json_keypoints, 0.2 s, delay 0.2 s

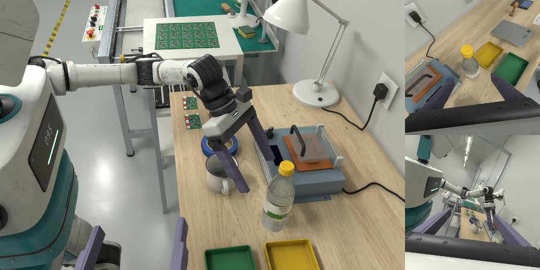R 330 -239 1186, 19 98 -7, 96 -17 24, 128. L 582 -29 1056, 42 -40 -81, -69 -73 0, 110. Camera 392 -528 1648, 9 73 -68, 99 -12 0
{"right": {"points": [307.6, -356.5, 1194.5, 259.3, -226.7, 1168.2, 400.8, -251.2, 1204.0]}, "left": {"points": [531.6, 19.0, 1153.1, 537.7, -76.5, 1055.7, 627.1, 18.0, 1055.5]}}

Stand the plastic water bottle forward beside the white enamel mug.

{"right": {"points": [307.7, -356.5, 1194.5, 259.3, -226.7, 1168.3, 400.8, -251.1, 1204.1]}, "left": {"points": [534.6, 16.5, 1148.7, 541.4, -79.2, 1051.6, 630.6, 15.4, 1051.7]}}
